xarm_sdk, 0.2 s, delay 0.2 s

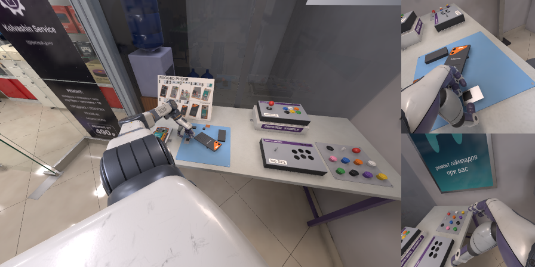R 530 -133 416, 58 58 -57, 73 -68 7, 96, tips 15 -12 123, 21 106 124, 4 106 125, -13 107 122, -28 104 102. L 325 609 23, -23 -26 -94, -74 67 0, 23, tips 16 -20 106, 16 -74 107, 7 -44 74, -10 -40 66, -22 -39 59. Base. Head 57 46. Camera 94 68 672, 37 58 -72, 84 -54 0
right.set_servo_cartesian([529.6, -133.4, 416.4, 173.4, -54.8, 52.7])
right.set_gripper_position(850)
right.move_thumb(14.9, -12.0, 123.1)
right.move_index(21.1, 105.6, 124.2)
right.move_middle(3.9, 106.3, 125.3)
right.move_ring(-12.5, 106.7, 121.6)
right.move_little(-28.2, 104.4, 102.2)
left.set_servo_cartesian([325.4, 608.6, 23.3, -179.8, -20.1, -132.2])
left.set_gripper_position(207)
left.move_thumb(16.3, -20.3, 106.1)
left.move_index(16.4, -73.6, 107.4)
left.move_middle(6.5, -43.8, 74.1)
left.move_ring(-10.1, -40.4, 65.7)
left.move_little(-21.5, -38.8, 59.5)
base.move(0.0, 0.0, 0.0)
head.move(57.4, 46.0)

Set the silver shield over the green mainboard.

right.set_servo_cartesian([528.7, -133.5, 416.4, 173.4, -54.9, 52.7])
left.set_servo_cartesian([325.7, 606.1, 19.8, -179.9, -20.2, -132.0])
left.move_thumb(16.4, -20.3, 106.1)
left.move_index(16.0, -73.7, 107.4)
left.move_middle(6.5, -43.9, 73.3)
left.move_ring(-10.2, -40.4, 65.7)
left.move_little(-21.3, -38.8, 59.5)
